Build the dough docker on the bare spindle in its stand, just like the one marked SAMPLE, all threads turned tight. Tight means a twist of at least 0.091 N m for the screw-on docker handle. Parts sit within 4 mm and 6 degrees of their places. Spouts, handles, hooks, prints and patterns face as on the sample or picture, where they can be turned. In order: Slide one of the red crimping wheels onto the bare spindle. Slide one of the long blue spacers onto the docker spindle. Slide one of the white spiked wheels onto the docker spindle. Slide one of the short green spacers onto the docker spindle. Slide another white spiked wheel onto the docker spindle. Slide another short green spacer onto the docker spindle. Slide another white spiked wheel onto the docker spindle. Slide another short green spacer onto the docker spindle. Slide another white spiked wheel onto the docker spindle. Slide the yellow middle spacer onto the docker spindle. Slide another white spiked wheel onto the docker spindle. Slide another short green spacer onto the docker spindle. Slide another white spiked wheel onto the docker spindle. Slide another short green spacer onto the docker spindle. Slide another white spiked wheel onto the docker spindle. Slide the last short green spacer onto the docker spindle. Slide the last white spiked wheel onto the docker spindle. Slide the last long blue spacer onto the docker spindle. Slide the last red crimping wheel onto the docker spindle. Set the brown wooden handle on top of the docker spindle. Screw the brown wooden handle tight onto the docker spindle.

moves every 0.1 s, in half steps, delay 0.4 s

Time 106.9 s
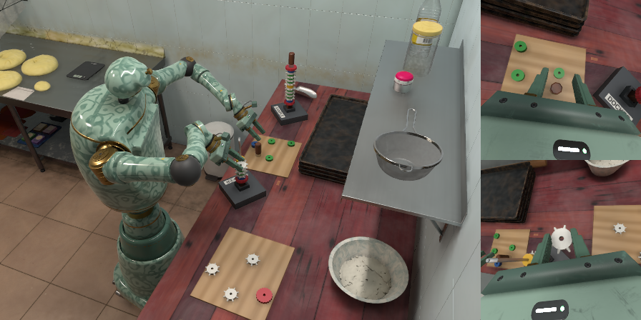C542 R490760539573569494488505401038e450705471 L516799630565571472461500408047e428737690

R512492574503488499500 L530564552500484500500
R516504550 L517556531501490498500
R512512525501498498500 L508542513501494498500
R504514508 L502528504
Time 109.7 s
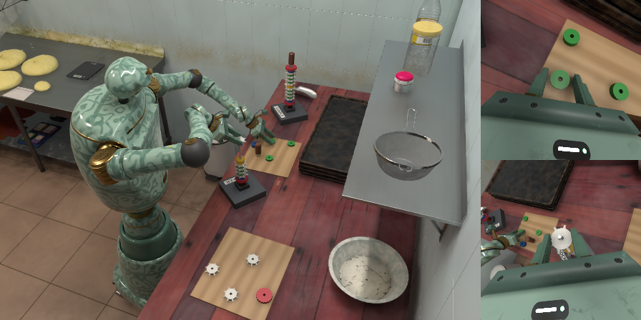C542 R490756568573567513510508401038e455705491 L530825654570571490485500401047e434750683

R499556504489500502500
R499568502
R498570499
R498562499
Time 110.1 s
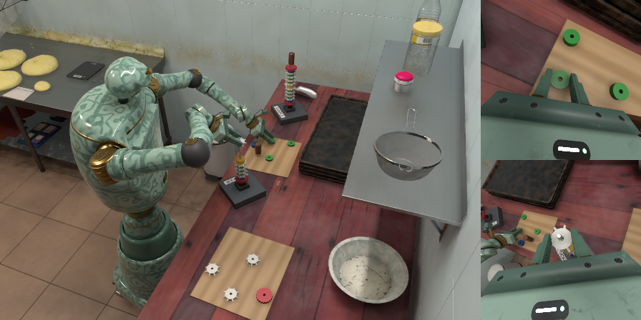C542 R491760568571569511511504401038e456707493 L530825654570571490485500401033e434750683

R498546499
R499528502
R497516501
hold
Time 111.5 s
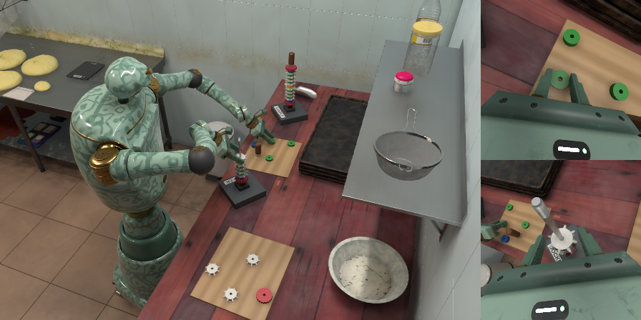C542 R491780568571570508510500401064e458718497 L530825654570571490485500401033e434750683

R461500422499494502500 L479406456497508501500
R475516410e483514405 L470406441497512501500
R491530404500496500500 L464410429497514501500
R504536403 L460416421497516501500
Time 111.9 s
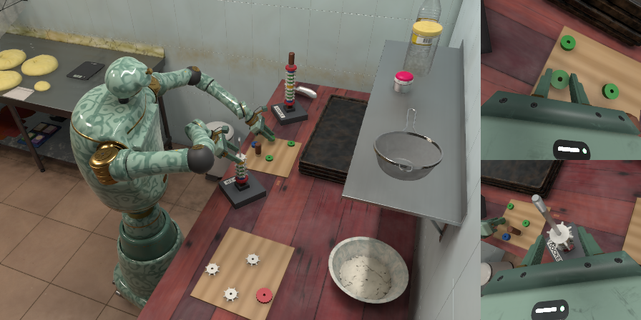C542 R486776566571570508511500401064e458715494 L530818653570571489485500401033e433746685

R514538405 L458420420497516501500
R520540407 L458422417497516501500
R524542409497498501500 L458422417497516501500
R526542409 L458422417497516501500
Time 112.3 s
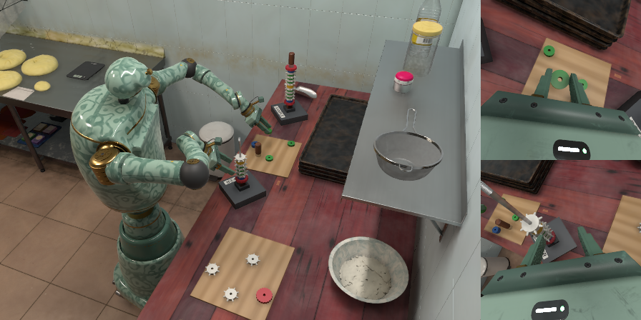C542 R480779548570570511515501401064e454717475 L524799642569570483477499403033e429738690

R526542409 L458420417497516501500
R526542409 L458420417496516499500e522476489
R525542411 L456422416496516499500e530472484
R524542409 L457424414496516502500
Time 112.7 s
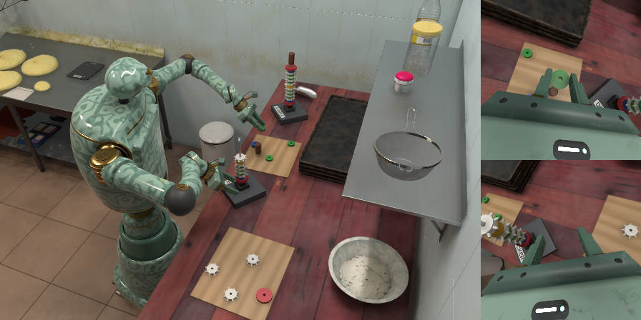C542 R485788527570571512516500401064e441724452 L514781624566570474466497406033e429733691

R524542409 L457428414498516503500
R524540409500500500500e451502466 L457428412497516501500
R523544411e458504473 L454434408497516501500
R523546414500498500500e458518476 L457440407497516501500
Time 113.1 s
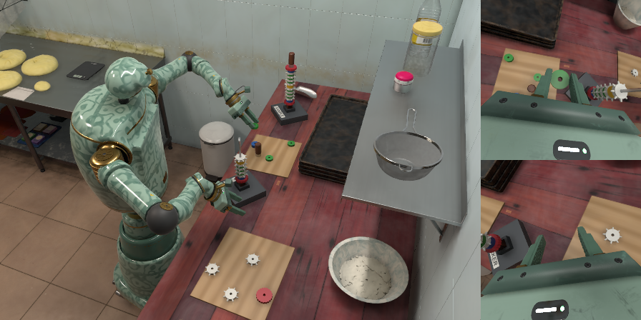C542 R489796510570571512516500401064e431727442 L506766609564569466457496410033e433729689

R520556422e469532486 L466458408497514501500
R517560429 L475474412497510501500
R512558450 L484490428
R506554470 L491504445498504499500
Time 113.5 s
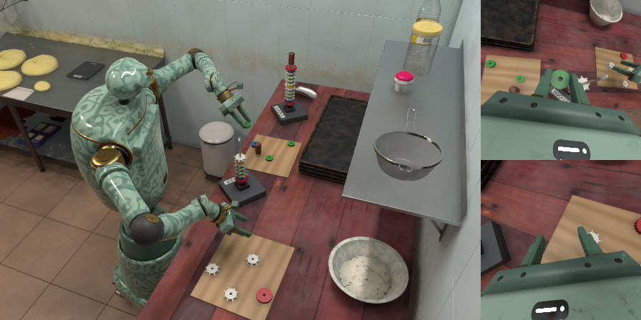C542 R495806489570571512517500401064e419730434 L495750588558569457446494416033e445721679

R504540488 L498510472
R501526496 L498512492
R499512502 L497508501
R499502502
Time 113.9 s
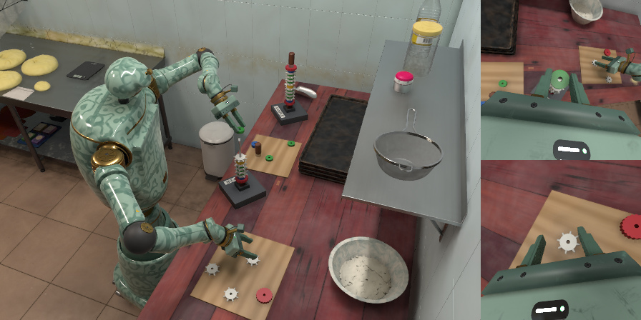C542 R498817477570571512517500401064e416735433 L491746573555569453441492420033e453718670

hold
hold
hold
R499502502 L500504500
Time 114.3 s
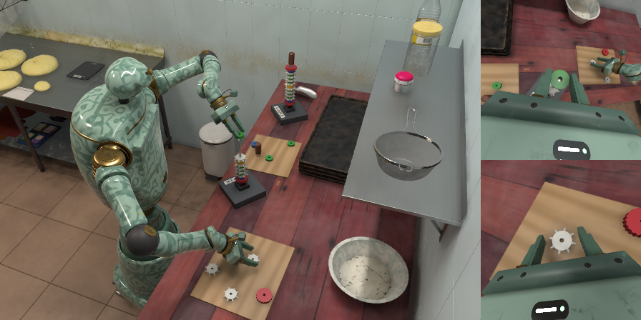C542 R498824475570571512517500401064e417739434 L490748569555568452440492420033e455719667

R499506502 L500508500
R500510500 L500510500
R500512500 L499510502
R500512500 L499512502
R497510501 L501512503
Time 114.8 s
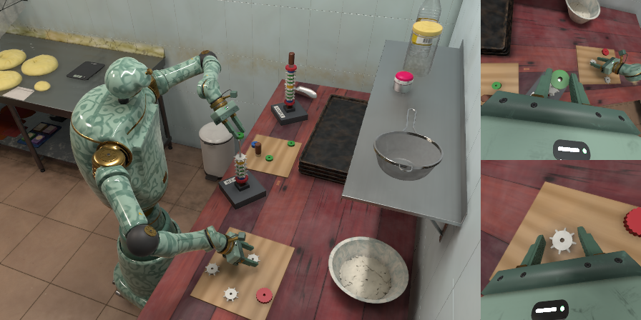C542 R498824475570571512517500401064e417739434 L490749569555568452440492420033e455719667

L501510503
R500500500 L498510503
L499512502
L499512502
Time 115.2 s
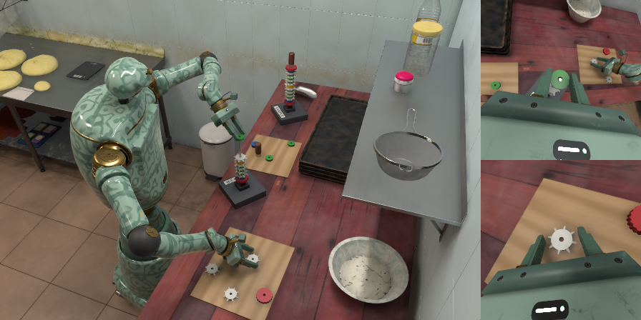C542 R498827475570571512517500401064e418741435 L491752569555568452440492420033e455721667

L500508500
hold
hold
hold
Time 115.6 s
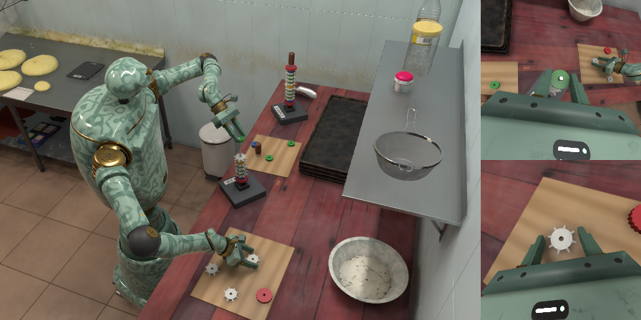C542 R498827475570571512517500401064e418741435 L491754570555568452440492420033e455722668

R500500500500500500471 L498512499506500499500
L497530498511500498500
L497556498511500498500
L497576498509500497500
L497574501
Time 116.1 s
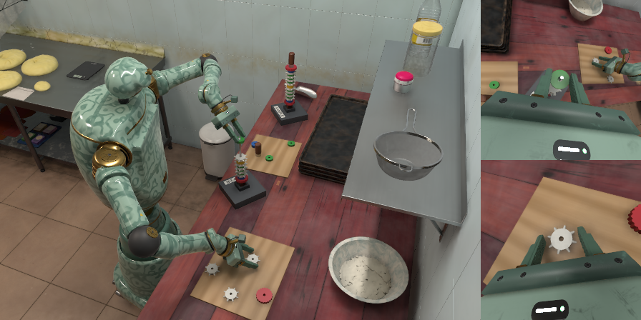C542 R498827475570571512517500401064e418741435 L491755569555568452440492420033e455723668

R499500502500500500497 L497560501
R497500501500500500497 L497540501
L497522501
L498508499
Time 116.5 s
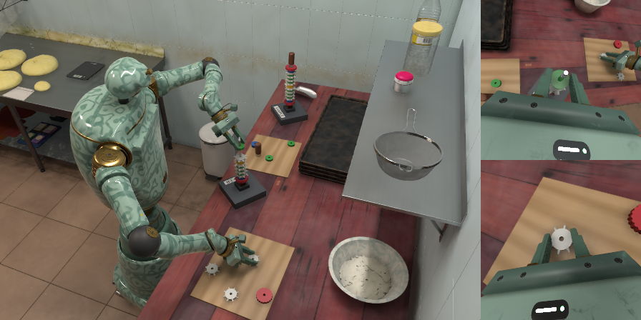C542 R498827475570571512517500401038e418741435 L491768569556571458440500420033e457730664

R500500500 L500502500500500500513
hold
hold
hold
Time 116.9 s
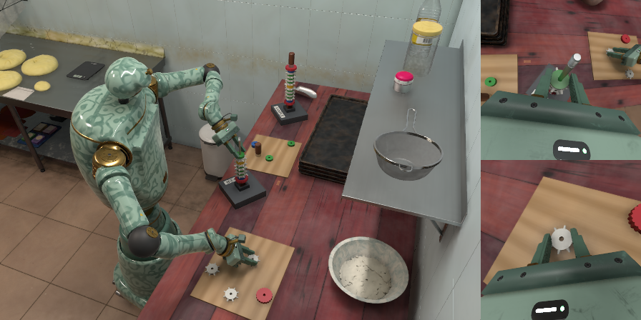C542 R498827475570571512517500401038e418741435 L490775569556571458440500420033e457734664

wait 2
R500482500 L490488508
R499462504 L480478518500504500500
R498436513 L478476536500514500500
R495418525 L482484554500522500500
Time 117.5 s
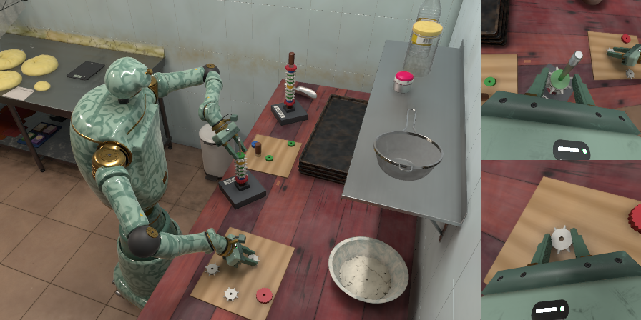C542 R498827475570571512517500401038e418741435 L491775569556571458440500420046e457734664

R493410541500502500500 L505502569500520500500
R491410555 L528520580499514502500
R489416565503502499500 L546530581499504502500
R488420574 L557530579500494500500
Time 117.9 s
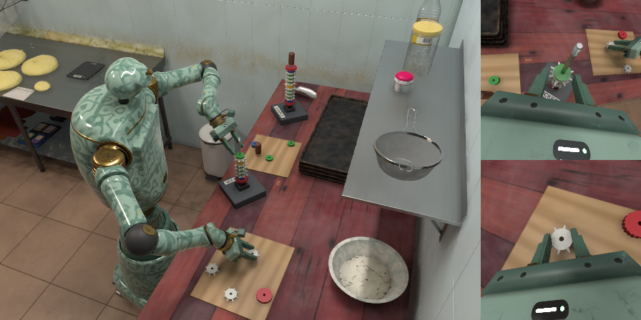C542 R498818477570571512517500401038e417737434 L487771574554571454435500424046e453732669

R487424579503502499500e535464519 L563532575501486498500
R488426581e544466528 L566532573501480498500
R488426581503502499500e544464531 L566534573500478500500
R488426581503502499500 L568532571500476500500
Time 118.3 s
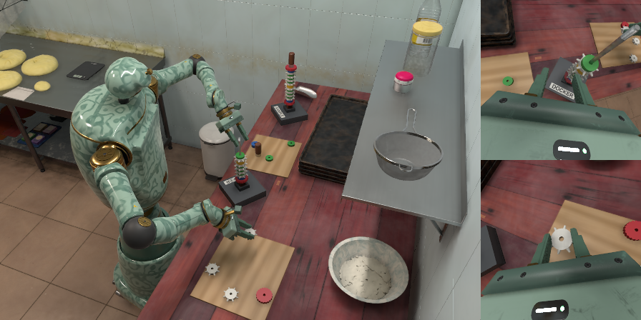C542 R496800489570570512516501401038e417728433 L494775590550571450430499429046e440731683

R486426580503502499500 L569536569501476498500
R485428582503502499500 L570538568501476498500
R486428583 L568540567500476500500
R486430583503502499500 L568540564500474500500
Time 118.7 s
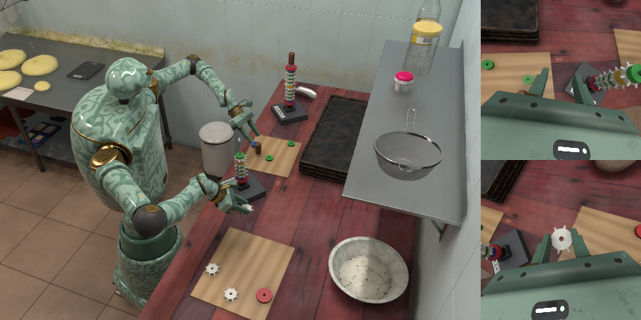C542 R494785506570570512514503401038e425721437 L508782605556571457440499420046e435733687

R485430585 L569542562501474498500
R484434586503502499500 L569542562503474499500
R485436589 L569542562501476498500
R485440592503502499500 L569544562501476498500
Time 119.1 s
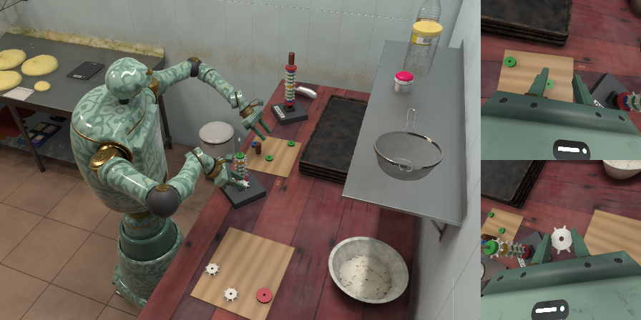C542 R491770523571569512513504401038e435712447 L522790619562571467454499411046e436736686

R487446596 L567548561501476498500
R492454596503500499500 L564550559500476500500
R500468592504500498500 L560556554500478500500
R508482583 L551560545501480498500
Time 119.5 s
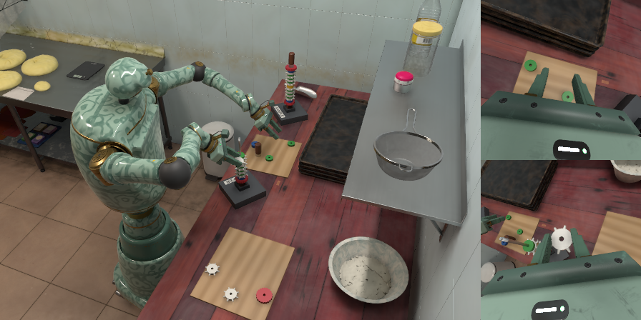C542 R488756541571569512512506401038e443700463 L537800632567571479471500404046e441740682

R513496565 L536560532501486498500
R515506545 L522552520500490500500
R510510524 L512538508
R504512508 L504526501
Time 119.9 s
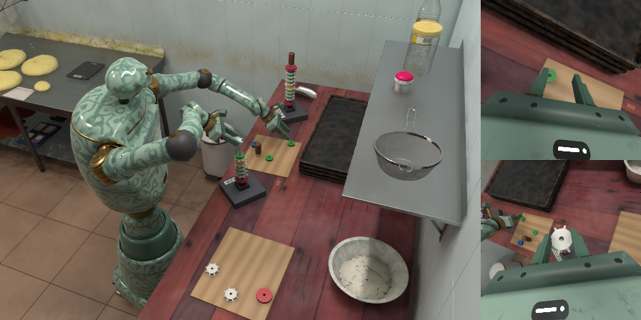C542 R488748560572568513511507401038e448691482 L550811645570571490486500401046e447745674

L501512498
hold
R498500499
hold
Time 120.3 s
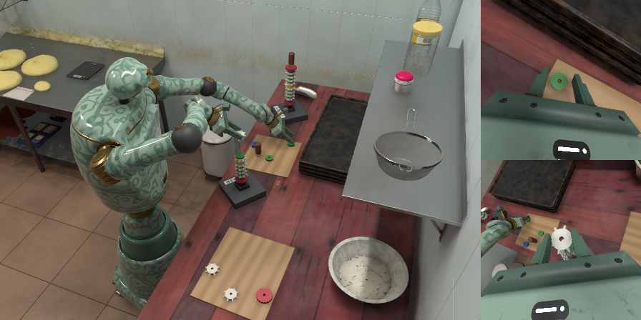C542 R491749568572568513511507401038e451692492 L555821649570571494492499400046e451751666

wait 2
R498502499 L498502499
R497506501 L496506499
R497508501 L496508499
R498510499 L497510501
R498510499 L500510500
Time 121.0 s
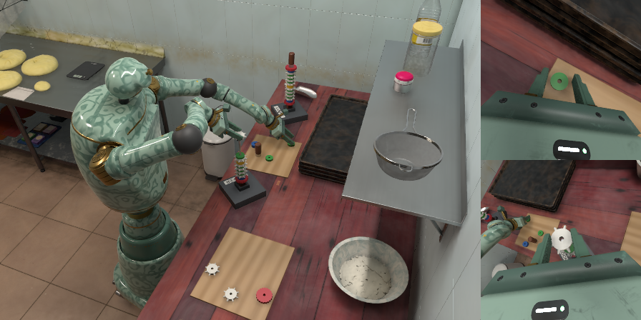C542 R491750568572568513511508401038e451693492 L555822648570571494492500400046e452752664

R498510499 L500512500
R498510499 L498508499
R498512496 L498504499
R498512496
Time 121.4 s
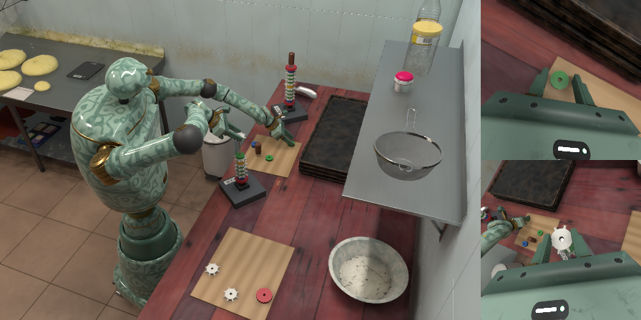C542 R491752568572568513511508401038e452694493 L554824648570571494492500400046e452753663

R498510499
R498510499
hold
hold
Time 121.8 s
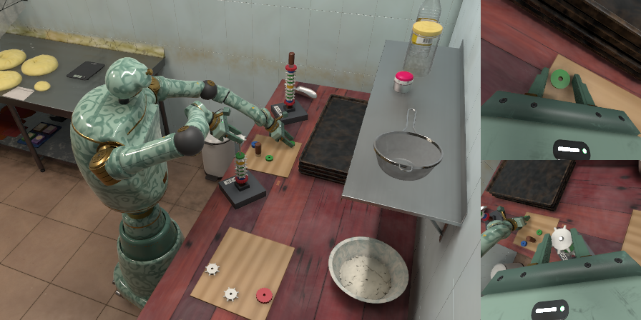C542 R491754568572568513511508401038e452695493 L554826648570571494492500400046e452754663

hold
R499510502496502502500 L498498499501500498484
R499526504491502503500
R499550504488500504500 L499500502
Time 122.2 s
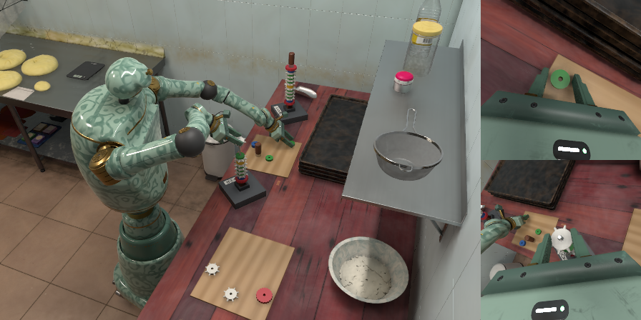C542 R490757568572568513511508401038e452696493 L554826648570571494492500400046e452754663

R499564504491500503500
R499564502494500501500
R500554500
R500534500
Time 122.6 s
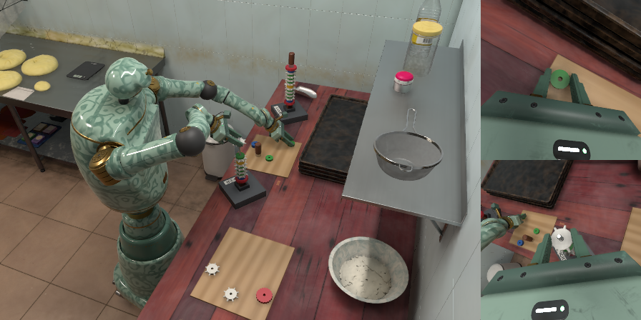C542 R490760568571570510510504401038e454698497 L554825648571571495492500400036e452754663

R498518499
R498508499
R498504499500500500526
hold
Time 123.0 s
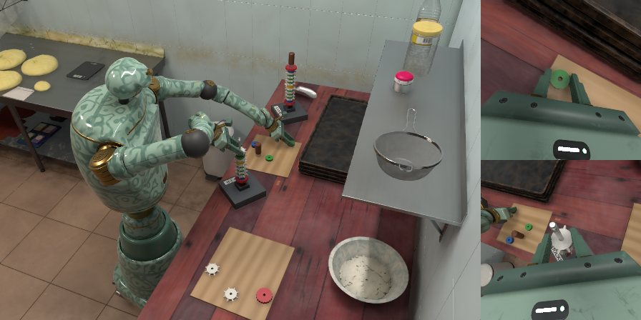C542 R491773568570571507510500400038e456704500 L554825648571571495492500400036e452754663

R500502500
hold
hold
hold
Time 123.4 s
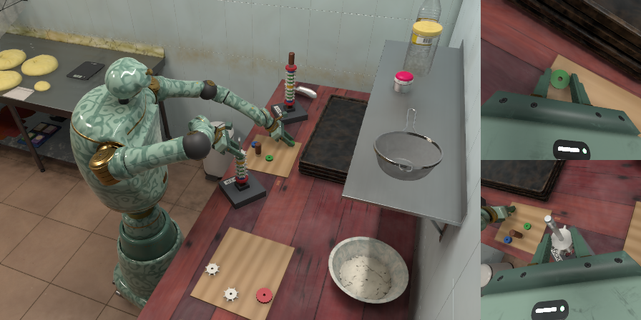C542 R491774568570571507510500401059e456705500 L554825648571570495492500400036e452754663

R488488496 L498482499
R475478487 L496460495
R461474465500498500500 L489434488500502500500
R454484444 L479418478499506502500
R463504423 L468410466497510501500
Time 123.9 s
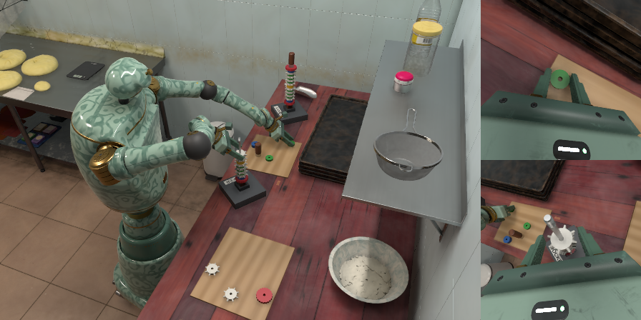C542 R491774568570571507510500400064e456704500 L554825648571571495492500400036e452754664

R477526411 L455412452497512501500
R492542407 L448418442498514499500
R500552408500502500500 L443420434497516501500
R508556411500504500500 L440426432497516501500
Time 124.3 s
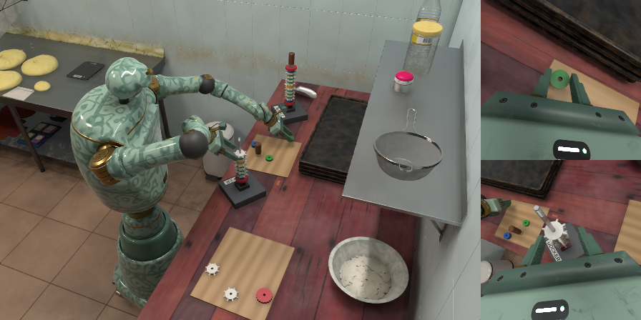C542 R484770562570571508511500401064e454700494 L552814646570571494491500400036e449748670

R511556413 L437428432497516501500e481464524
R511556413500504500500 L437430432497516501500
R510556412e461556415 L436430431496516502500
R505556411500504500500e450568410 L437430430496516502500
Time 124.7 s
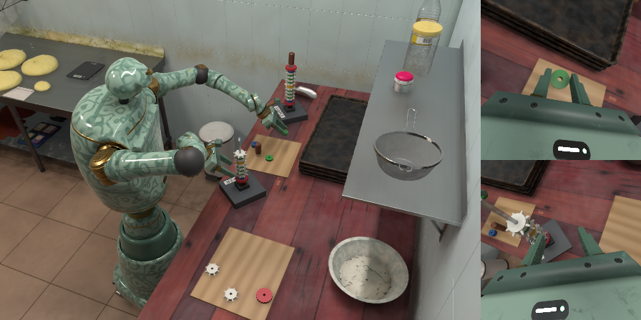C542 R481780541570571508510500401064e451707473 L540795633570570485480499402036e442739680

R499552410e436570410 L437428430497518501500
R490548408498504499500e425566412 L437430430497518501500
R484544407498504499500e413558418 L436430431497518501500
R477542406500504500500e403548423 L437432430497516501500
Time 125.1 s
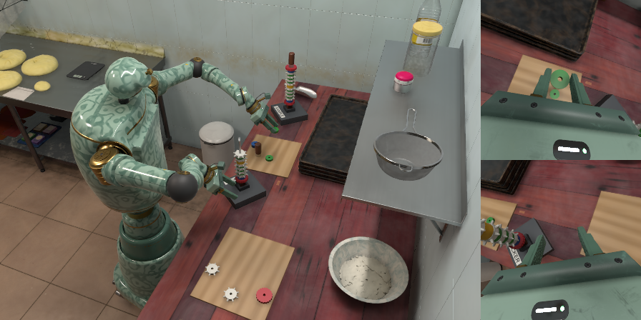C542 R483790526570571506508501400064e446715460 L529782621568570477471497404036e440734683

R470536406500504500500e399532432 L435432428497516501500
R462532408500506500500e394526442 L434434427496518502500
R456528409500506500500 L435434426496518502500
R452528411500506500500 L435440421499518502500
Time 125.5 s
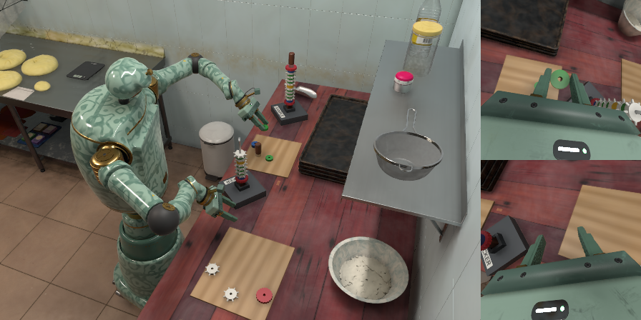C542 R481801507570571504506500400064e431729442 L516768607565569468460496409036e439729684

R450530414500506500500e395504469 L439448419499516502500
R449536419500506500500e405502478 L450462417497512501500
R452542425 L463476421497510501500
R463546448500504500500 L476492432
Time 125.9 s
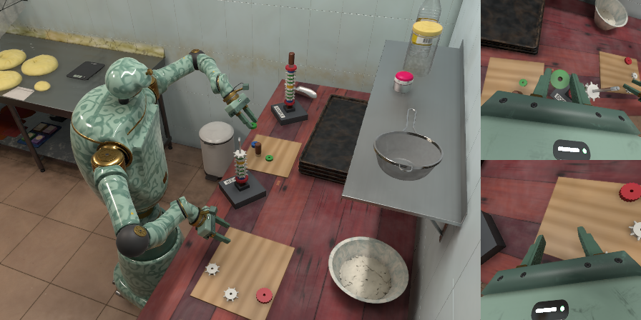C542 R474808488570571502502500400064e409734429 L503754593560569460449494414036e442724682

R475546466 L488504450499504502500
R487538484 L497510473
R495526494 L498512492
R497514501 L500508500
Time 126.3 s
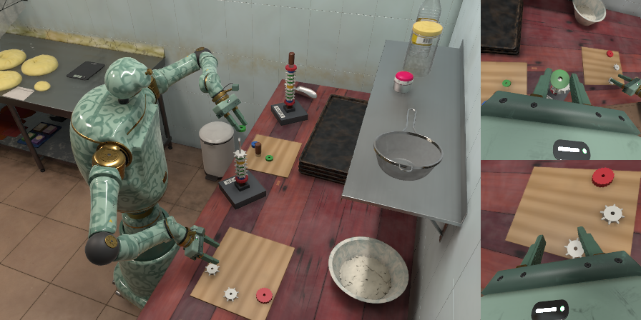C542 R463815471571571499499500400064e390734425 L492746576556569454442493419035e451718672

hold
hold
hold
R502500501 L497502501
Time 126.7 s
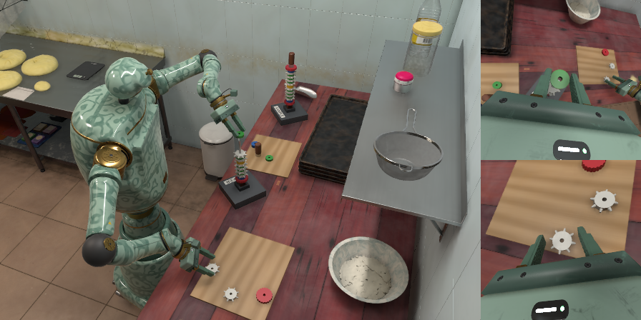C542 R460823466570571498498500400064e389736425 L490748569555569452440492420035e455718667

R502504501500496500500 L497506501
R502508501 L497510501
R500510500 L499510502
R499512502 L499510502
R499512502 L499512502
